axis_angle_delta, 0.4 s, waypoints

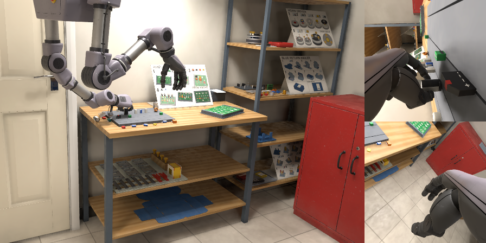R 313 -288 283, -21 -5 -98, 98 0 -21, 60, tips 15 9 125, 24 84 126, 5 84 125, -14 85 122, -36 84 110. L 464 232 46, 50 65 -57, -85 49 -19, 9, tips 15 -31 124, 22 -65 125, 5 -45 62, -12 -43 55, -28 -40 51. Base. Camera -751 -1412 564, 69 67 -27, 71 -70 6

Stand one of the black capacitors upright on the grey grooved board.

right position: 0.0 0.1 0.0; rotation: 0.69 -0.72 -0.05 0.1; gripper: 6.0; thumb: 0.0 0.0 0.0; index: 0.0 0.0 0.0; middle: 0.0 -0.1 0.0; ring: 0.0 0.1 0.0; little: 0.0 0.0 0.0
left position: 0.0 0.0 -0.1; gripper: 1.0; thumb: 0.0 0.1 0.0; index: 0.0 -0.1 0.0; middle: 0.0 0.0 0.0; ring: 0.0 0.0 0.0; little: 0.0 0.1 0.1
base: 0.0 0.0 0.0
